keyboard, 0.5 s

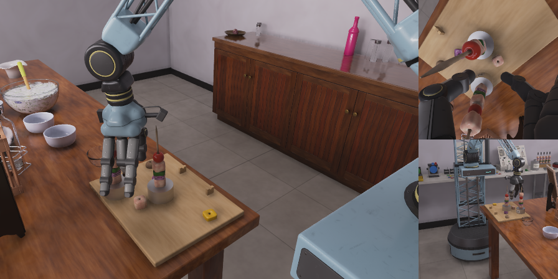R -178 451 693, 10 99 7, -15 8 -99, 48, tips 0 -37 176, 30 126 156, 0 35 178, -30 122 159. Camera 594, 1 48 88, 100 -2 0

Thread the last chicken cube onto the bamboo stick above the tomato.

> d3 f47 s20 k1 q11 l4
